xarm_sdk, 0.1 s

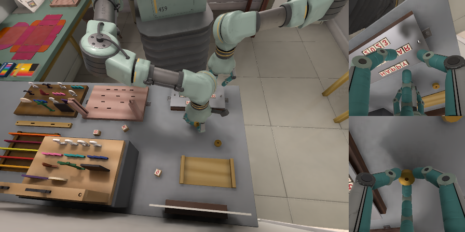R 506 10 33, 0 0 -100, 60 -80 0, 22, tips 0 -19 146, 17 10 146, -16 9 146. L 380 121 109, 0 0 -100, 25 97 0, 39, tips 0 27 147, 24 -13 147, -23 -14 147. Base. Camera 794 -93 640, -49 3 -87, 17 98 -7
right.set_servo_cartesian([506.1, 10.5, 32.9, -179.9, -0.1, 36.6])
right.set_gripper_position(131)
right.move_thumb(0.0, -18.9, 146.2)
right.move_index(16.9, 9.6, 145.9)
right.move_middle(-16.0, 9.3, 145.6)
left.set_servo_cartesian([379.9, 121.1, 108.9, 180.0, 0.2, 165.5])
left.set_gripper_position(231)
left.move_thumb(0.0, 27.4, 146.5)
left.move_index(23.9, -13.4, 146.7)
left.move_middle(-23.4, -13.7, 146.7)
base.move(0.0, 0.0, 0.0)

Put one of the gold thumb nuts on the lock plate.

right.set_servo_cartesian([506.1, 10.1, 46.0, -179.9, -0.1, 36.6])
right.set_gripper_position(41)
right.move_thumb(0.0, -9.7, 142.2)
right.move_index(5.3, 3.6, 139.9)
right.move_middle(-5.1, 2.3, 139.7)
left.set_servo_cartesian([379.7, 121.0, 108.9, 179.9, 0.2, 165.5])
left.set_gripper_position(228)
left.move_thumb(0.0, 27.5, 146.5)
left.move_index(23.8, -13.3, 146.7)
left.move_middle(-23.3, -13.6, 146.8)
base.move(0.0, -0.1, 0.0)
